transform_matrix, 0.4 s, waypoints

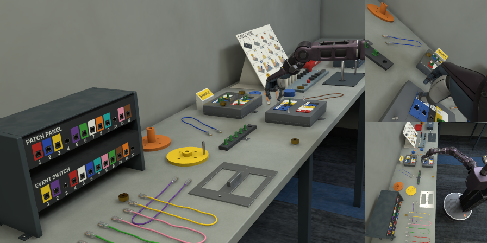R 576 -475 92, 5 1 -100, 98 -21 5, 13, tips 12 21 105, 13 58 105, 6 37 59, -9 34 54, -18 33 48. Base. Camera 256 1039 529, 40 -86 -32, -91 -40 -8
matrix: 0.205 0.977 0.055 0.576 0.979 -0.205 0.011 -0.475 0.022 0.051 -0.998 0.092; gripper: 0.013; thumb: 0.012 0.021 0.105; index: 0.013 0.058 0.105; middle: 0.006 0.037 0.059; ring: -0.009 0.034 0.054; little: -0.018 0.033 0.048
base: 0.000 0.000 0.000

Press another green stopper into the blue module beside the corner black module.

matrix: 0.152 0.988 -0.002 0.642 0.988 -0.152 -0.005 -0.324 -0.005 -0.002 -1.000 0.067; thumb: 0.012 0.022 0.105; index: 0.012 0.058 0.105; middle: 0.006 0.037 0.062; ring: -0.009 0.034 0.055; little: -0.018 0.033 0.050
